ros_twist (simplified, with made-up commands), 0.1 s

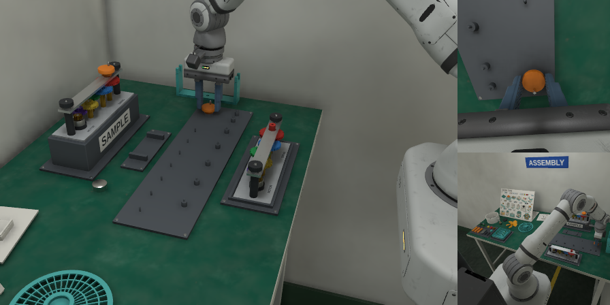R 605 -316 21, 0 0 -100, 100 -3 0, 34. Base. Camera 307 709 568, 19 -82 -54, -97 -25 3

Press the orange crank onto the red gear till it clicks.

twist: {linear: {x: -0.002, y: 0.002, z: 0.036}, angular: {x: 0.00, y: 0.00, z: 0.00}}
gripper: {position: 0.022}
cmd_vel: {linear: {x: 0.000, y: 0.000}, angular: {z: 0.00}}
